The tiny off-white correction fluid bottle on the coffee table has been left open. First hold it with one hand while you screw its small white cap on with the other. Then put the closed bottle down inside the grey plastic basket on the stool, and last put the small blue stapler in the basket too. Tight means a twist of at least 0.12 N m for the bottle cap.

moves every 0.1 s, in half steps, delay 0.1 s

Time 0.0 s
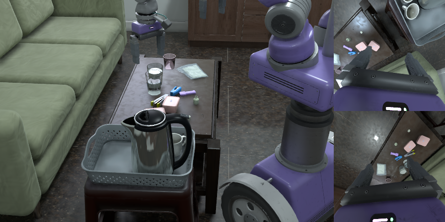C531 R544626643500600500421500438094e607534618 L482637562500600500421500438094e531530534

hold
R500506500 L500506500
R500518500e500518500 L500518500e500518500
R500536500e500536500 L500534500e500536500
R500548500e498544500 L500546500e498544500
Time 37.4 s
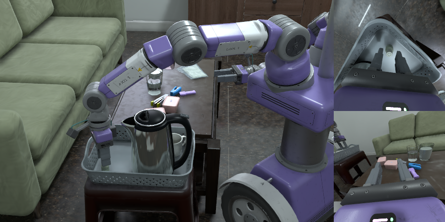C531 R550694639401500484484500599044e664645655 L447691494499600499459500591036e513596500

L502410520
L503426558504494500500
L502454600506488500500
L502478622506486502500e497468536
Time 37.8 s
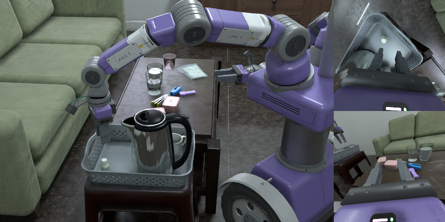C531 R550694639401500484484500599044e664645655 L447676507499600503455497589036e514583504

L504490630506486502500
L504494630508484501500
L507496632508484501500
L510498630508486501500
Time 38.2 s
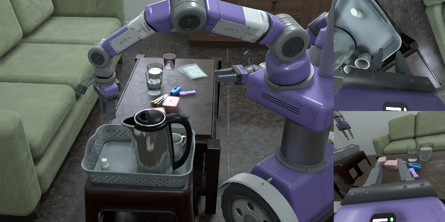C531 R550694639401500484484500599044e664645655 L449674536497600508444492583036e513579514

L516502629506486502500
L524508628506486502500
L530510626506486504500
L536514622506488504500
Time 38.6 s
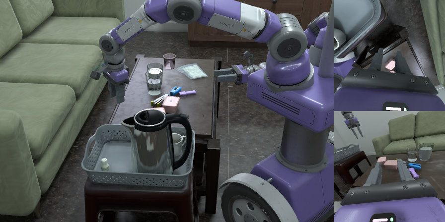C531 R550694639401500484484500599044e664645655 L454675565495599512436487576036e512577527

L544520619506488502500
L551526616506488502500
L555528612504490504500
L561530609504492502500
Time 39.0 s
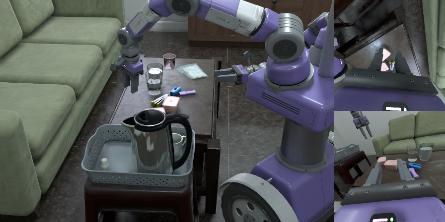C531 R550694639401500484484500599044e664645655 L465681590491598515430483570036e513576542

L563532607504490502500
L565534605504490502500
L565532607504492504500
L565532607504492504500
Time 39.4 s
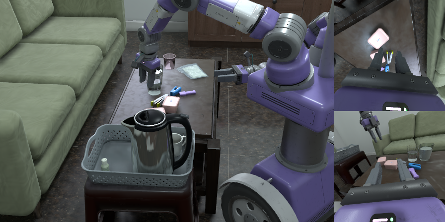C531 R550694639401500484484500599044e664645655 L479688614489598518426480564036e518579560

L565532607504490502500
L563534605504490502500
L565534605504492504500
L565534605504492504500
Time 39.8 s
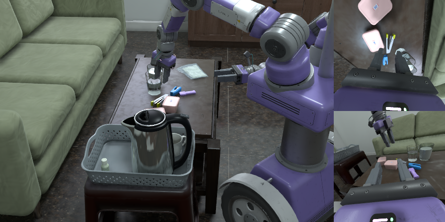C531 R550694639401500484484500599044e664645655 L494696638486597520422477558036e527586579

L560534600504492502500
L546542579502492502500
L529550556502496502500
L513560531502498500500
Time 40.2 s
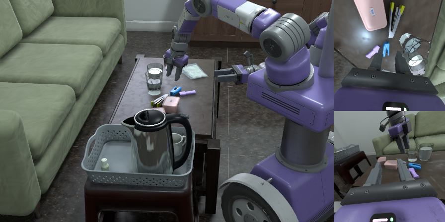C531 R550694639401500484484500599044e664645655 L504705656483596521419475554036e536599592

L501562516
L497558508
L496548504
L498528500
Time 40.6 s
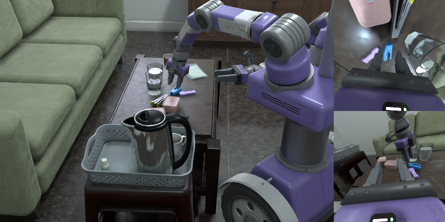C531 R550694640401500484484500599044e664645655 L504718658484596521419475553036e538613594

hold
hold
hold
hold
L494516506
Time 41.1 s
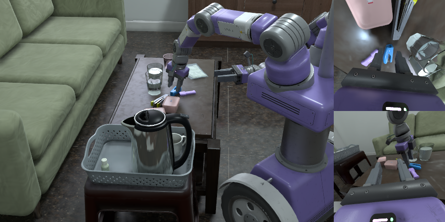C531 R550694639401500484484500599044e664645655 L504719658484596521419475553036e538614594

L491532509500498500500
L493538507
L495532508
L498520504
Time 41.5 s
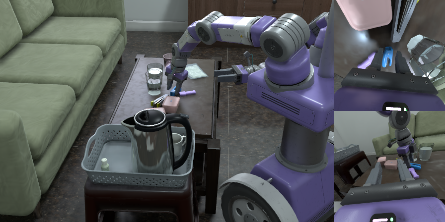C531 R550694639401500484484500599044e664645655 L502725660484596521419475552036e541627593

hold
hold
L498500500500500502484
hold
